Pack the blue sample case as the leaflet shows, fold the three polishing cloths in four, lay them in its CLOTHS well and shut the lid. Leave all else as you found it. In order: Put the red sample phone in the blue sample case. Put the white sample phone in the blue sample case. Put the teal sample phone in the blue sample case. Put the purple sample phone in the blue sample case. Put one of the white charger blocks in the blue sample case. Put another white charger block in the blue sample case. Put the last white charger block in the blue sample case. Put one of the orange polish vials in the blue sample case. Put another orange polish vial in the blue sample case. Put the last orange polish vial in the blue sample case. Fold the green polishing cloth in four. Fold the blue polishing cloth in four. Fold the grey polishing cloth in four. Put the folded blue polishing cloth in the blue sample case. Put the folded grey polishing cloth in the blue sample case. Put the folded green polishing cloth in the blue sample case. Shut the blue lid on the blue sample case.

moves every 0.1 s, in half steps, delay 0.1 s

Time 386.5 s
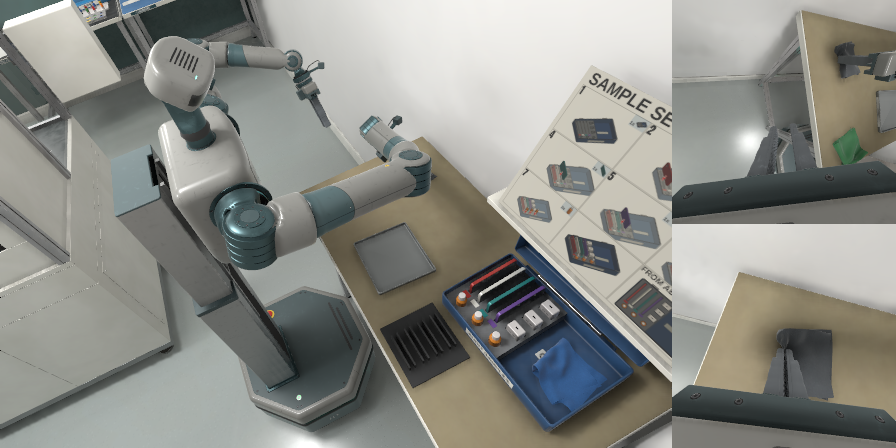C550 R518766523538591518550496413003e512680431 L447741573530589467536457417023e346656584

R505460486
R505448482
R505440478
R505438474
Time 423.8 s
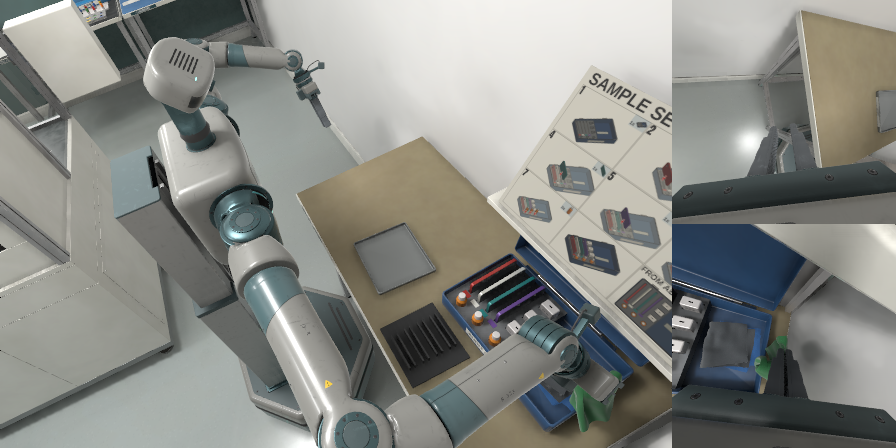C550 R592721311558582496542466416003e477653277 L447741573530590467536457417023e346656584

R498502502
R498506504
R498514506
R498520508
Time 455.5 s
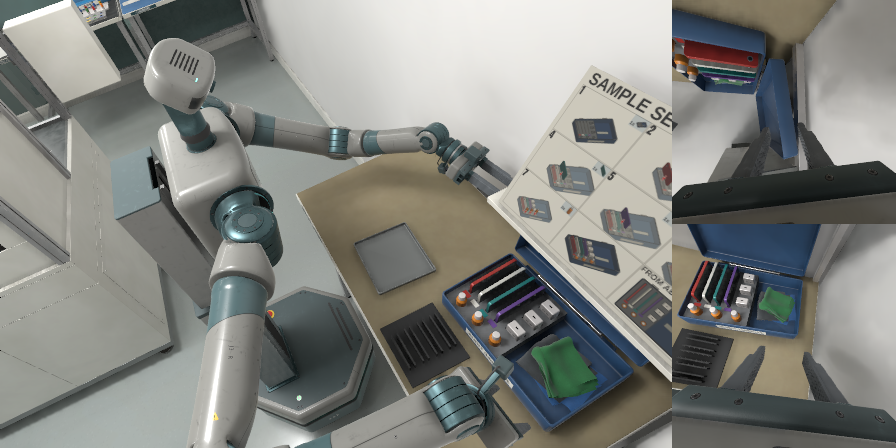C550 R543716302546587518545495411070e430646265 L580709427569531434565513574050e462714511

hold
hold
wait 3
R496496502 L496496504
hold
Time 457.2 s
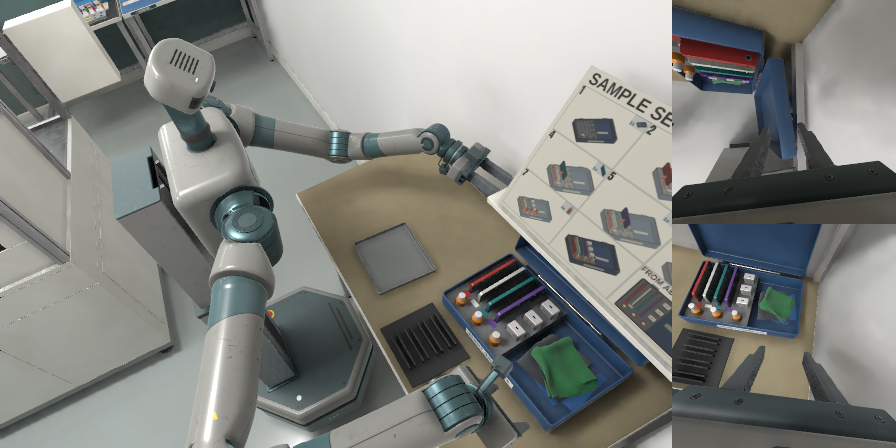C550 R543716302546587518545495411070e430646265 L581709427569530435565513575050e462716508

L532500470e519496433
L536500466
L536500466
L534498468
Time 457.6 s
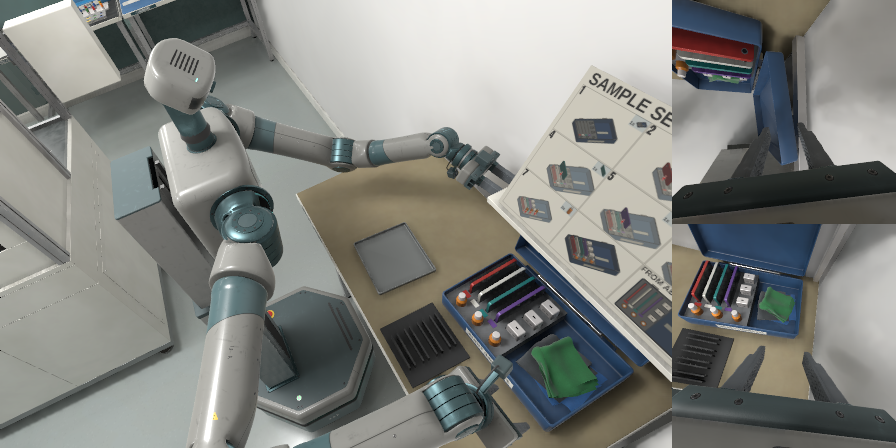C550 R543716302546587518545495411070e430646265 L586710422569530434565513575050e465715498

L531498472
L525498477
L519498483
L510498491
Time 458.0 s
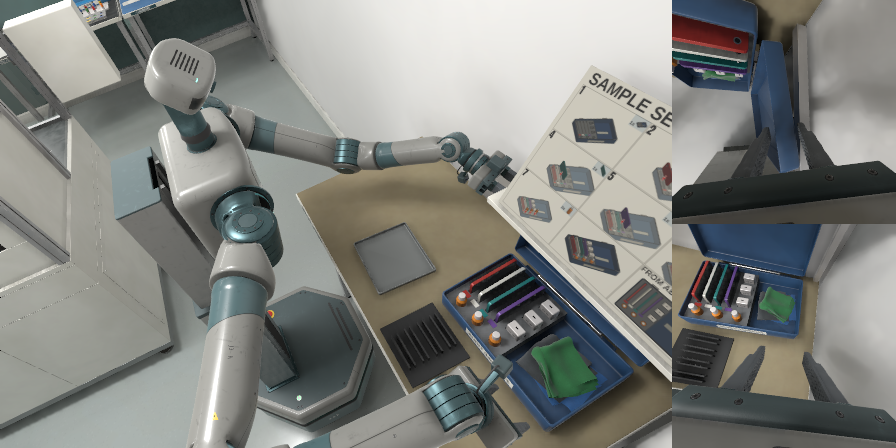C550 R543716302546587518545495411070e430646265 L592710416569530434565513575050e469711492

hold
hold
hold
hold
L496496500500502498500
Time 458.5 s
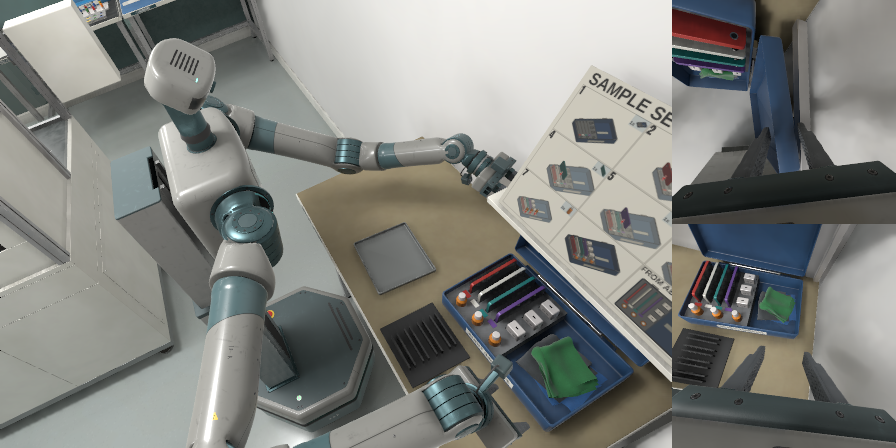C550 R542716302546587518545495411070e430646265 L594710415569530435565513575050e470710490

L494496498
L492496498502502496500
L490494495502504496500
L488494495502506494500
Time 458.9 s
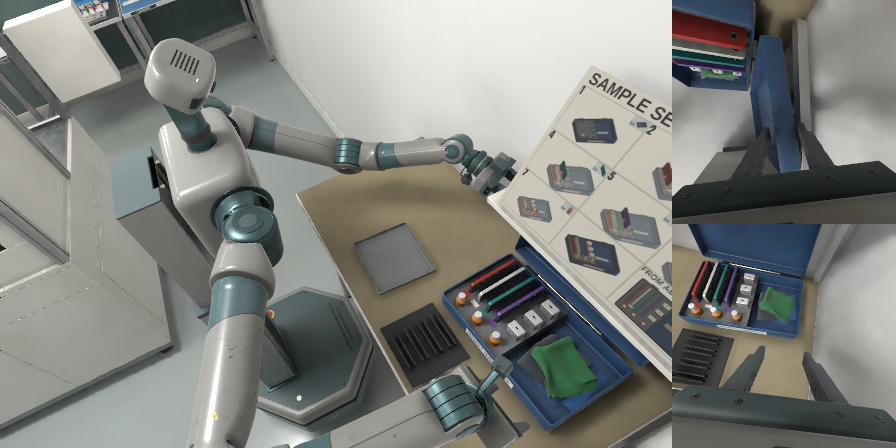C550 R543716302546587518545495411070e430646265 L594710415569530434566511575050e470710490

L486494497502506494497
L484494495502506494500
L484492495502506494500
L484492495502506494500
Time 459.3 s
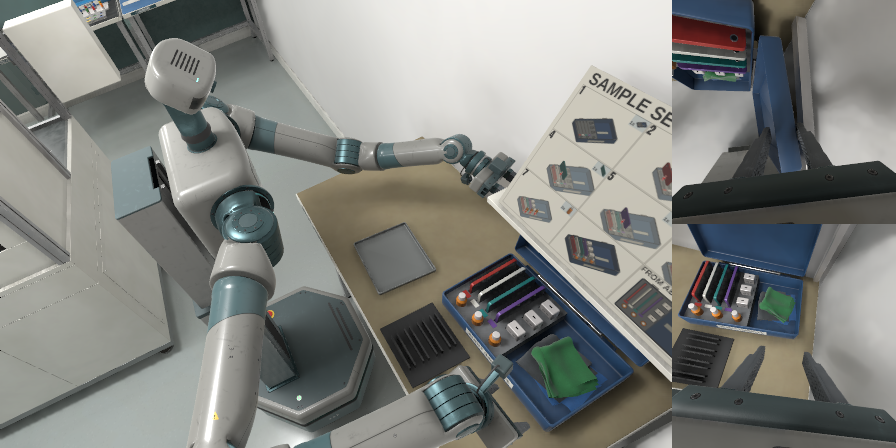C550 R543716302546587518545495411070e430646265 L592710414568529433568508572048e469710491

L484492495502506494500
L484494495502506494500
L486494495502506492500
L486494495502506492500
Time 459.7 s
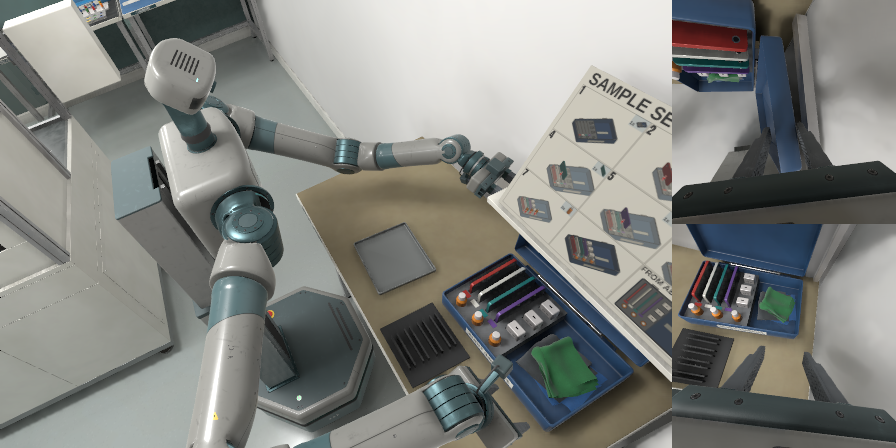C550 R543716302546587518545495411070e430646265 L590709413567527431571505570048e469711492

L486494493502506494500
L486494493502508494500
L486494493502508494497
L486494495502506494497
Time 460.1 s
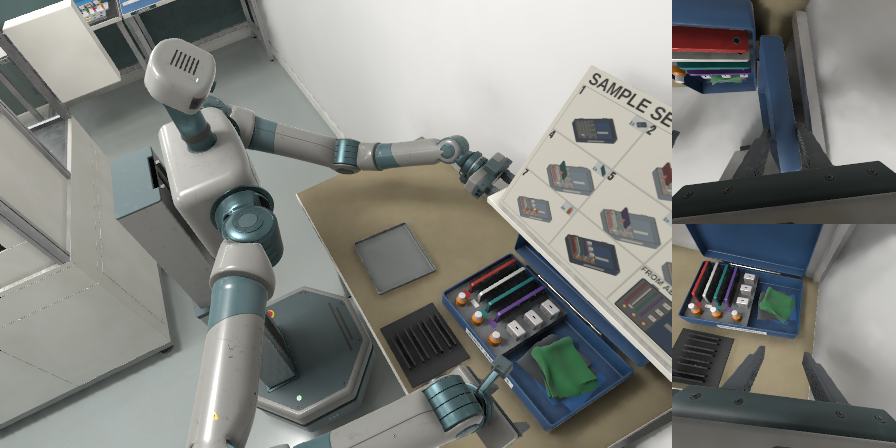C550 R543716302546587518545495411070e430646265 L588709412565526429574501568048e468712493

L486496495504506494500
L486496493504506494500
L486494493502508494500
L486494493502508494500
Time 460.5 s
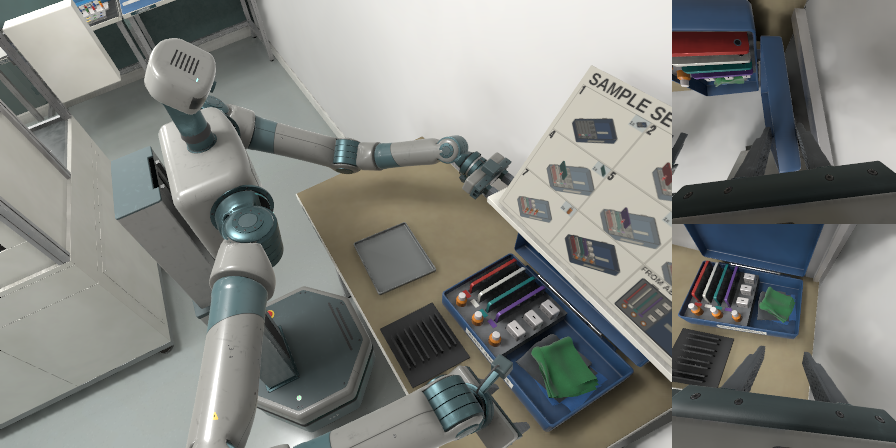C550 R543716302546587518545495411070e430646265 L587708412563525427576497565045e468712493

L486494495502506494500e502494506
L486496495504506494500
L486496495504506494500
L486496495502506494500
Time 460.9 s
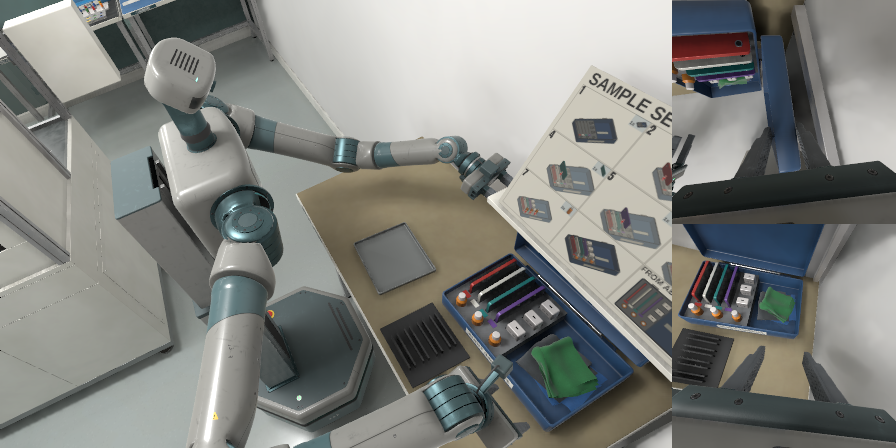C550 R543716302546587518545495411070e430646265 L585708411562525425578494562045e468712495

L486496495502506494500
L486496495502506494500
L486496495504508494500
L486496495504508494500
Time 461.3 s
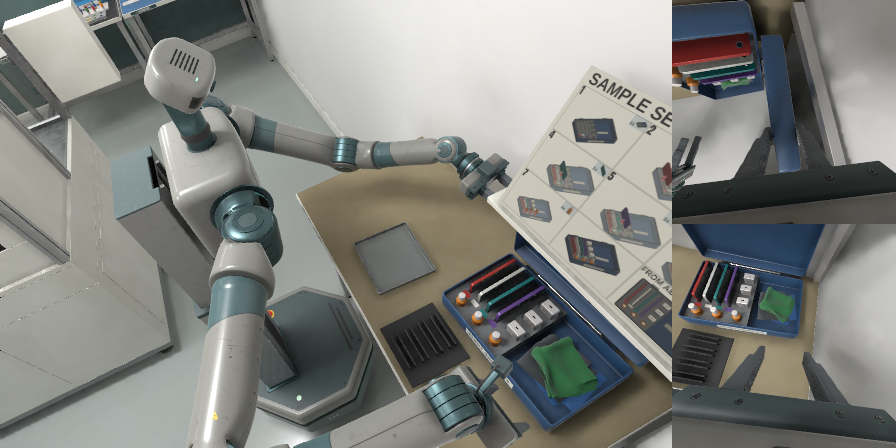C550 R543716302546587518545495411070e430646265 L583708410560524424580490559045e467712495

L486496495504506494500
L488496495502506494500
L488496495
L490496497502504496500
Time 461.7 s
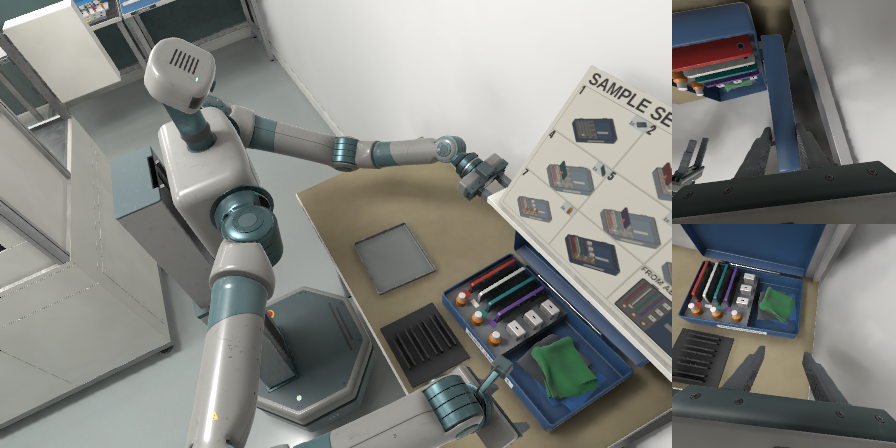C550 R543716302546587518545495411070e430646265 L582708409558524422582486556045e467712496

L492496498
hold
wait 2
L494496500500502498500
L492496498502504496500
